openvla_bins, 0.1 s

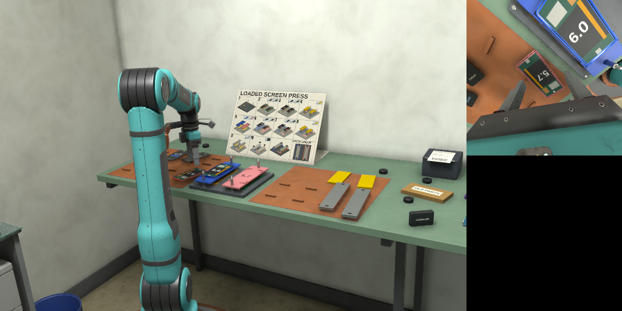R -156 15 1906, 7 95 31, 36 27 -89, 78. Base. Camera 683, -7 -95 -32

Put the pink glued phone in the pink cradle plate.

126 128 129 128 115 124 181 128 128 128
